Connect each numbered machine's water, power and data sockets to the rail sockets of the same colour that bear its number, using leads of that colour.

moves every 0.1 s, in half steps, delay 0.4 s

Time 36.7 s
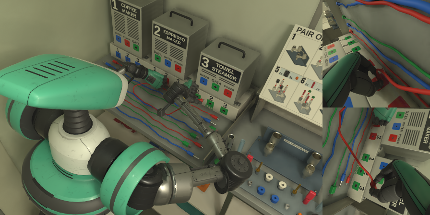C545 R545702461578561511476513596002t516535625i516560626m507545563r490543556l478542551e557682362 L512734528553548570433474569001t517464624i516441626m507455562r490457556l478458551e405710462

Lt500501500i498499500
Lt500501500i499498500
Lt501501499i500498499
Lt500505499i499495499m500500502r500501501l500501501
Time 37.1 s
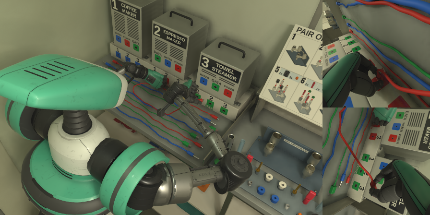C545 R545702461578561511476513596002t516535625i516560626m507545563r490543556l478542551e556682362 L512734527553547570433474569002t517465624i518441626m507455562r490457556l478458551e405710462

Lt499506500r500501502l501503503
Lt499504501m500501507r500502506l501501503
Lm500501504r500501504l501501505
Lt499500500m500501507r500501506l501501504
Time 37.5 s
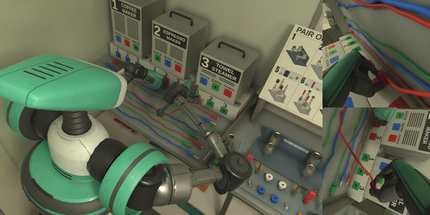C545 R545702461578561511476513596002t516535625i516560626m507545563r490543556l478542551e556682362 L512734527553548570433474569006t516468624i516439626m507455562r490457556l478458551e405710462

L496498497m499500505r500501505l500500503
L495494494m499500505r500502503l500500502
L490486487r500500502l500500502
L484476479r500500501
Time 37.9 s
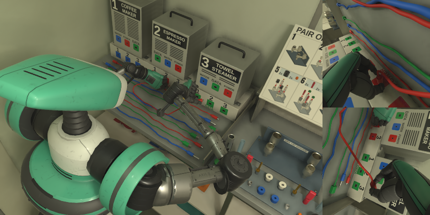C545 R545702461578561511476513596002t516535625i516560626m507545563r490543556l478542551e556682362 L512734527553548570433474569013t516473624i515434625m507456568r490459560l478460555e405710462

L476466472
L473456466500498500500
L470454465498490501500e465504492
L471452463498482501500
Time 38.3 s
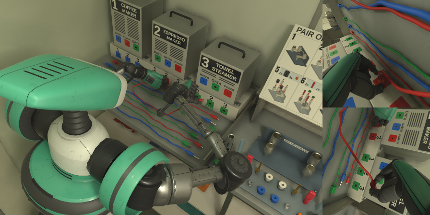C545 R545702461578561511476513596002t516535625i516560626m507545563r490543556l478542551e556682362 L511733525553548570433474569013t515473624i515434625m506457573r490460565l478460559e403711462

L472454464498474501500
L471454467500468500500
L469456468498466501500
L469456471498464501500
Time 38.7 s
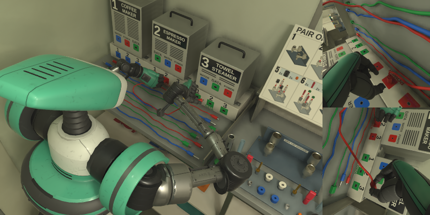C545 R545702461578561511476513596002t516535625i516560626m507545563r490543556l478542551e556682362 L505725519551548571431474568013t515473624i515434625m506457574r490460566l478460559e396711461

L467458476498464501500
L463458482497464499500e508512489
L458460486497462499500
L457462489498462501500
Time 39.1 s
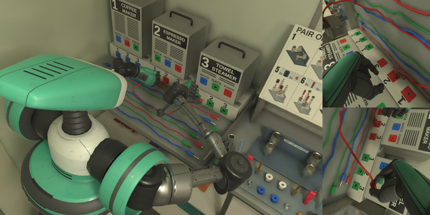C545 R545702461578561511476513596002t516535625i516560626m507545563r490543556l478542551e556682362 L499716512536549580419474552013t515473624i515434625m506457574r490460566l478460559e391713458

L458462491498464501500
L462464494498468501500
L469472495498476501500
L480482496499484503500
